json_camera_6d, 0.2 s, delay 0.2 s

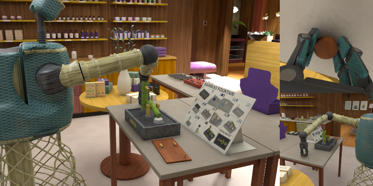R 31 71 1988, -1 97 25, -89 11 -45, 41. Base. Camera 606, 0 -97 -26
{"arm": {"position": [0.031, 0.071, 1.988], "rotation": [0.460, 0.226, -0.859, -0.888, 0.110, -0.447], "gripper": 0.041}, "base": [0.000, 0.000, 0.000]}

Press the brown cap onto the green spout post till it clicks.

{"arm": {"position": [0.031, -0.002, 1.949], "rotation": [0.449, 0.227, -0.864, -0.893, 0.106, -0.437], "gripper": 0.023}, "base": [0.000, 0.000, 0.000]}
